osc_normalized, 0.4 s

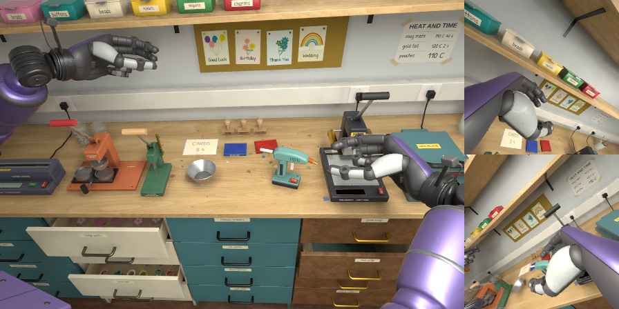R 823 -640 277, -6 96 -26, 100 6 -1, 51, tips 26 29 218, 26 135 219, 11 76 130, -17 70 116, -37 69 104. L 876 -8 484, 49 -80 -34, -85 -53 2, 65, tips 26 -36 217, 41 -128 220, 11 -128 219, -17 -71 116, -37 -68 104. Camera 102 -662 895, 67 34 -66, 39 -92 -7

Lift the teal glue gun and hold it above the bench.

[0.000, 0.000, 0.000, 0.000, 0.000, 0.000, 0.40, 0.000, 0.000, 0.000, 0.000, 0.000, 0.000, 0.000, 0.000, 0.000, 0.000, 0.000, 0.000, 0.000, 0.000, 0.000, -0.266, -0.469, -0.197, 0.083, 0.033, -0.036, 0.22, 0.000, 0.000, 0.000, 0.000, 0.000, 0.000, 0.000, 0.000, 0.000, 0.000, 0.000, 0.000, 0.000, 0.000, 0.000]
